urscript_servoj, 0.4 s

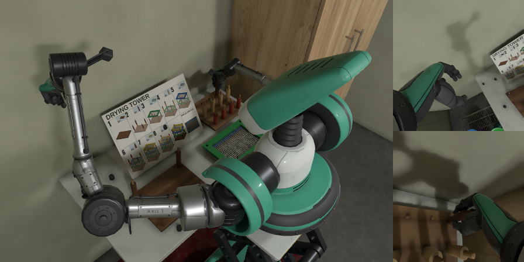R joints 63 38 -53 37 48 -45 24, 670 -466 66, 2 1 -100, 92 -39 1, 14, tips 15 31 124, 24 60 125, 6 61 125, -10 40 63, -21 39 58. L joints 98 58 -39 90 72 -112 20, 471 364 548, 0 1 -100, -100 0 0, 48, tips 15 -16 124, 24 -78 125, 7 -78 125, -10 -40 66, -22 -39 60. Torso joints 311. Base. Camera -228 598 1139, 49 -50 -71, -70 -71 2
servoj([1.0917, 0.6558, -0.9225, 0.6497, 0.8436, -0.7819, 0.4206]) # right
rq_move(217) # right
set_thumb([0.015, 0.031, 0.124]) # right
set_index([0.024, 0.060, 0.125]) # right
set_middle([0.006, 0.061, 0.125]) # right
set_ring([-0.010, 0.040, 0.063]) # right
set_little([-0.021, 0.039, 0.058]) # right
servoj([1.7119, 1.0180, -0.6831, 1.5655, 1.2546, -1.9473, 0.3532]) # left
rq_move(129) # left
set_thumb([0.015, -0.016, 0.124]) # left
set_index([0.024, -0.078, 0.125]) # left
set_middle([0.007, -0.078, 0.125]) # left
set_ring([-0.010, -0.040, 0.066]) # left
set_little([-0.022, -0.039, 0.060]) # left
set_torso([0.311])
set_base([0.000, 0.000, 0.0000])

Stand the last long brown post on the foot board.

servoj([1.0858, 0.8295, -0.9633, 0.9950, 0.8585, -0.9310, 0.5487]) # right
rq_move(255) # right
set_thumb([0.017, 0.045, 0.119]) # right
set_index([0.023, 0.052, 0.123]) # right
set_middle([0.005, 0.053, 0.122]) # right
set_ring([-0.010, 0.040, 0.058]) # right
set_little([-0.020, 0.039, 0.055]) # right
servoj([1.7130, 1.0184, -0.6824, 1.5662, 1.2552, -1.9485, 0.3535]) # left
rq_move(128) # left
set_thumb([0.015, -0.015, 0.124]) # left
set_index([0.024, -0.079, 0.125]) # left
set_little([-0.021, -0.039, 0.060]) # left
set_base([0.000, 0.000, -0.0001])
